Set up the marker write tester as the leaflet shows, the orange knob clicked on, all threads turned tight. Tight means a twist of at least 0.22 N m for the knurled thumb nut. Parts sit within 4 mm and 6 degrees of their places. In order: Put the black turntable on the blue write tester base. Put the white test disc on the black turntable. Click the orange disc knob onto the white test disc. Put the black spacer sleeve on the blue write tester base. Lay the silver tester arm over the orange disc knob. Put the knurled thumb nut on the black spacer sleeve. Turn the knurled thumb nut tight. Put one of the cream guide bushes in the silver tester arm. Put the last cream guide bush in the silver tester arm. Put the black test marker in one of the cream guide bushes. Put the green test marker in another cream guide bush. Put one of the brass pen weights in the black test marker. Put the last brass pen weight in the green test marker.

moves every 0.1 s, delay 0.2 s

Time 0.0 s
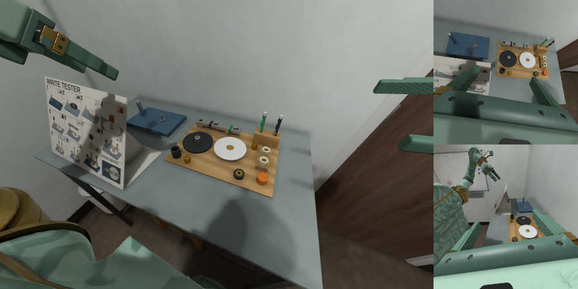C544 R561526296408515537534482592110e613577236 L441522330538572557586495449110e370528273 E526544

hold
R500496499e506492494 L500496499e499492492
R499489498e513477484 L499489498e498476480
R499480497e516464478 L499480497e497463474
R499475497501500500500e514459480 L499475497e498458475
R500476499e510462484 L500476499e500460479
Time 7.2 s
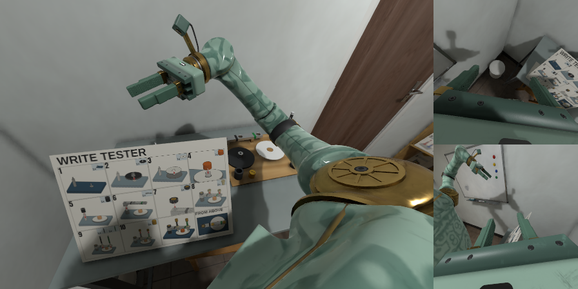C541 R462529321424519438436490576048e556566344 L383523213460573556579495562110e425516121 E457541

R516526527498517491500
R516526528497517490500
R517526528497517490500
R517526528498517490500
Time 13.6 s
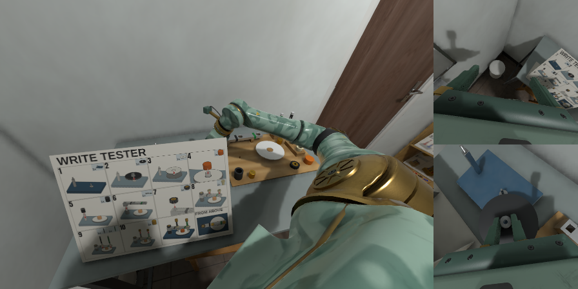C541 R488601366448583520536500593023e584568333 L383523213460573556578495562110e425516121 E457541

R490500504
R477501509501500500500
R463501514501500501500
R455501517502501502500
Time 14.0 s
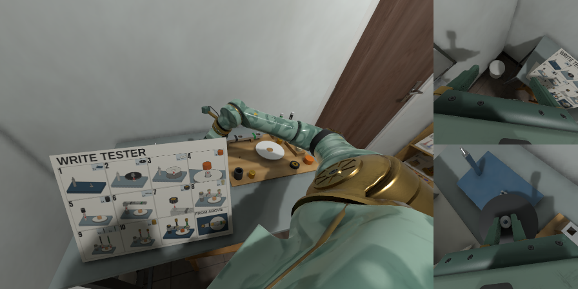C541 R486602367448583520536500593023e582569333 L383523213460572556578495562110e425516121 E457541

R460503515
R470505511
R484503506
hold
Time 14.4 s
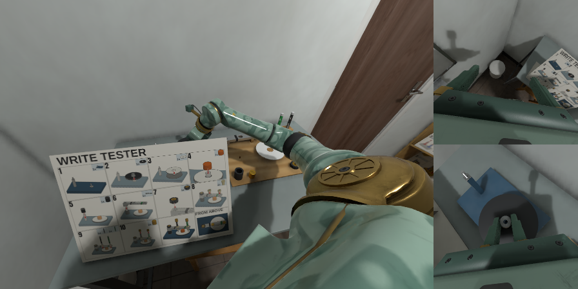C541 R470603373447582521537499593023e566575337 L383523213460573556578495562110e425516121 E457541

R500499500
hold
hold
R501502499
R501504499
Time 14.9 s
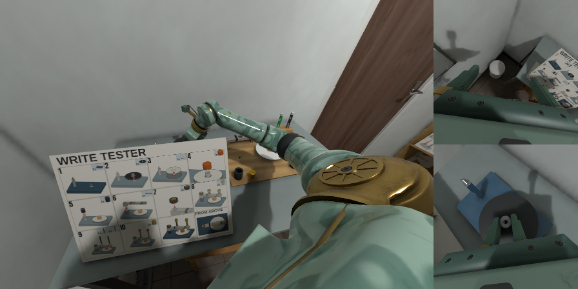C541 R466604375447582522537499593023e561576338 L383523213460573556578495562110e425516121 E457541

R501505500
R501504500
R501505500
R500505500
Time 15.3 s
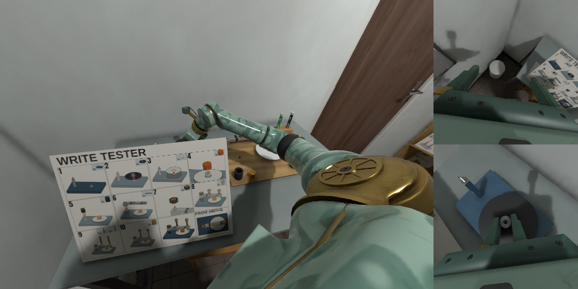C541 R466606375447582522537499593023e561577338 L383523213460573556578495562110e425516121 E457541

R500506499
R501505499
R501505500
R501505500
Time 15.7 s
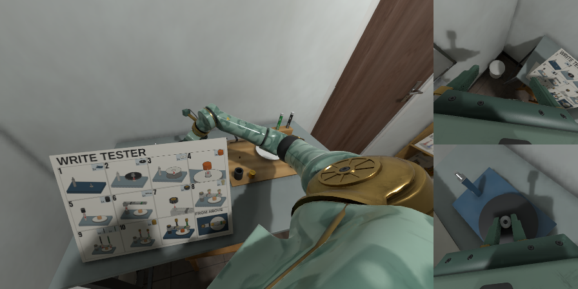C541 R466608375447582522537499593023e561578337 L383523213460573556578495562110e425516121 E457541

R501505499
R501505499
R501506500
R501506500
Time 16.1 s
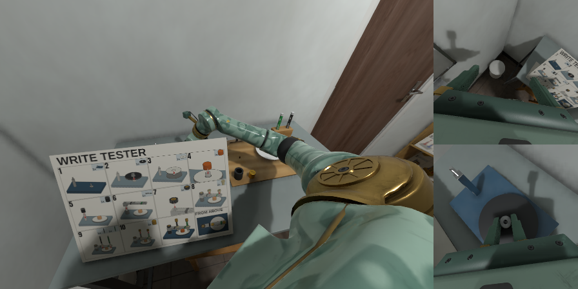C541 R466611375446582522537499593023e562579336 L383523213460573556578495562110e425516121 E457541

R501505499
R501504499
R501504500
hold
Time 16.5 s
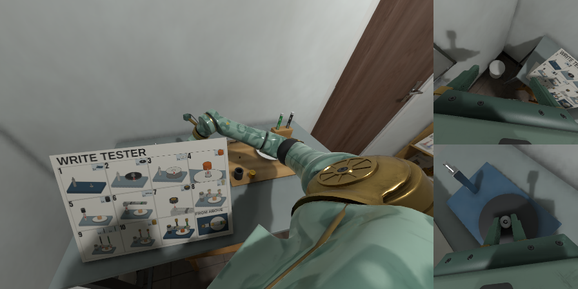C541 R466613375446581522537499593023e562580336 L383523213460573556578495562110e425516121 E457541

R500499500500500500500
hold
hold
hold
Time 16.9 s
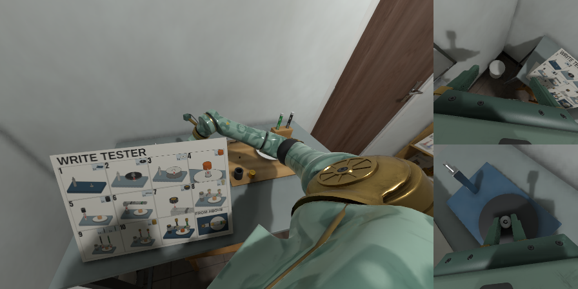C541 R466613375446581522537499593023e562580336 L383523213460572556578495562110e425516121 E457541

hold
R500500500500500500518
hold
hold
